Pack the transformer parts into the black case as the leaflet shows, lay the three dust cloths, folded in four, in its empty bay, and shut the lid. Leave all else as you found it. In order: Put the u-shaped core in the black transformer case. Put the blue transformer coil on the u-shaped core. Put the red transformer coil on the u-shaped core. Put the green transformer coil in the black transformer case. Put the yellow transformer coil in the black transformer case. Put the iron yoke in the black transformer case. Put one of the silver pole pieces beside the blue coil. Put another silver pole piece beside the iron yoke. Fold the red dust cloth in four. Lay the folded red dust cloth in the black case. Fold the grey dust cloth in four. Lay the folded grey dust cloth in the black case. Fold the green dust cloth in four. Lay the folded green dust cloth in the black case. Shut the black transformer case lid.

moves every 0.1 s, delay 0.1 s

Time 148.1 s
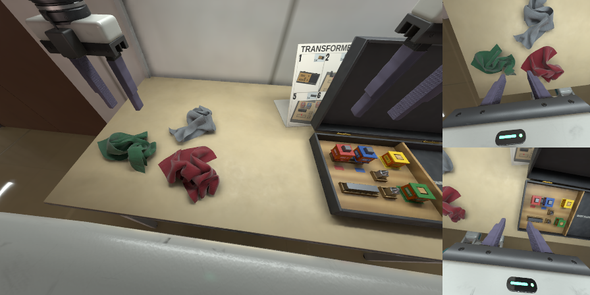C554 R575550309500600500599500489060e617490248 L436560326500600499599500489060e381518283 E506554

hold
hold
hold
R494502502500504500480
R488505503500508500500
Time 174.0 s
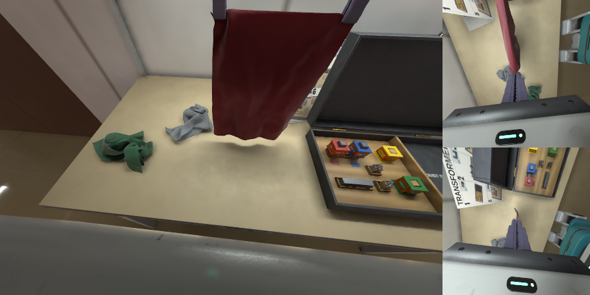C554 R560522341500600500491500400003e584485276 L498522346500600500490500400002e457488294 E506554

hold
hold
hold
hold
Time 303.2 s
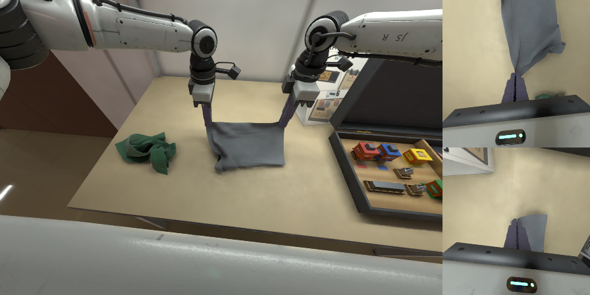C554 R553591342500600500490500401003e599510283 L487596347500600500492500400002e426510306 E506554

R500473491 L500470492
R500472492 L500470492
R499472491 L499471492500501501500
R499472492e501485492 L499471493e499485493
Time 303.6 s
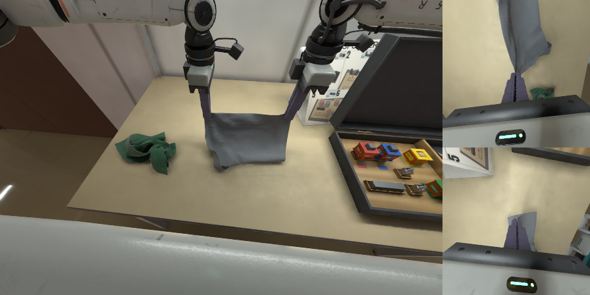C554 R553578338500600500490500401003e601505280 L487582344500600500491500400002e424504304 E506554

R500471494 L499471494e499484493
R500471496 L500470494e499486493
R500471497 L500470496499501500500e500488494
R500472498 L500470498e502489494
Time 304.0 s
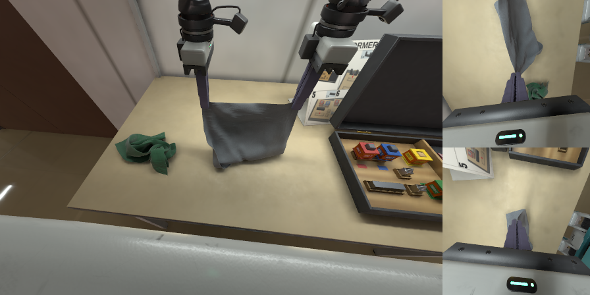C554 R552565335500600500490500401003e600499277 L487569341499600500490500400002e424498301 E506554

R500471500 L500470500e503489494
R500471501 L501470501e505490495
R500471502 L501470501e506490495
R500471503 L500470502e507490495
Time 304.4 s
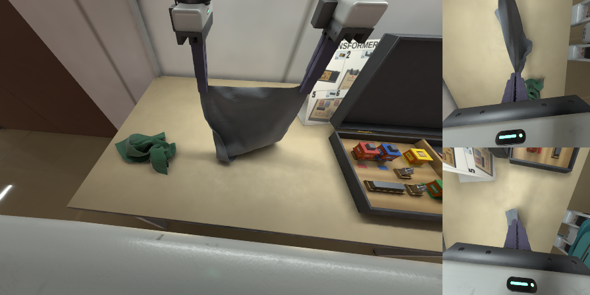C554 R552552335500600500490500401003e597494276 L487556341499600499490499401002e426493298 E506554

R500471503 L500470503e508490495
R501471504 L501470504
R501471505 L501470505
R501472506 L500470506
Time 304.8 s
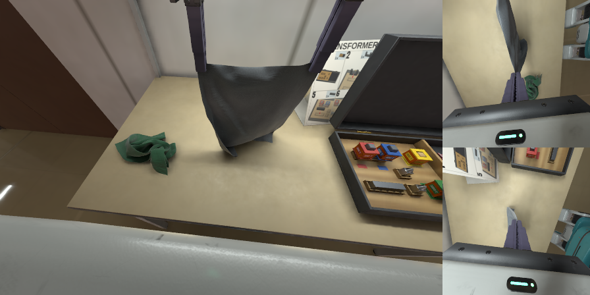C554 R553539337500600500490500401003e592490277 L487542343499600499490499401002e431489297 E506554

R500472506 L501471507
R501474506 L501474507
R501477507 L500477507
R501482507 L500481506
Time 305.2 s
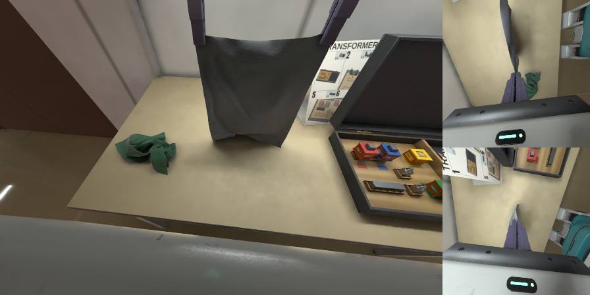C554 R553527339500600500490500401003e585487278 L487530345499600499490499401002e439487296 E506554

R500487505 L500486505
R500493502 L501493502
hold
L500500500
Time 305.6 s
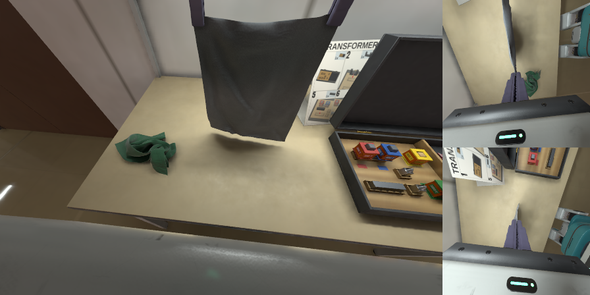C554 R553522341500600500490500401003e581486279 L487525347499600499490499401002e443487295 E506554

hold
hold
hold
hold
